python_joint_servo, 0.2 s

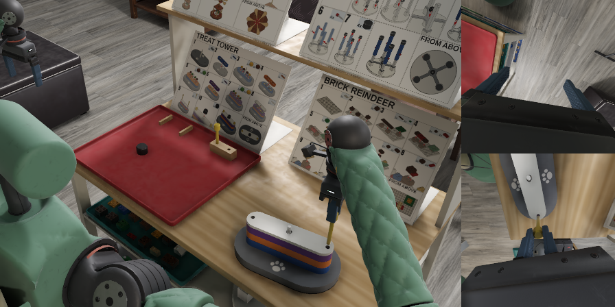R joints 141 89 -110 127 -69 114 -49, 469 -502 212, 0 0 -100, 100 3 0, 18. L joints 122 87 -92 119 107 -115 35, 517 551 227, 0 0 -100, 0 100 0, 110. Torso joints 453. Camera -339 -710 989, 68 40 -61, 52 -86 1
right.servo_j([2.457, 1.552, -1.915, 2.225, -1.212, 1.985, -0.851])
right.gripper.move(0.018)
left.servo_j([2.132, 1.519, -1.610, 2.071, 1.863, -2.007, 0.617])
left.gripper.move(0.110)
torso.move(0.453)

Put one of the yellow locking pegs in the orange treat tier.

right.servo_j([2.447, 1.562, -1.917, 2.235, -1.223, 1.977, -0.853])
right.gripper.move(0.009)
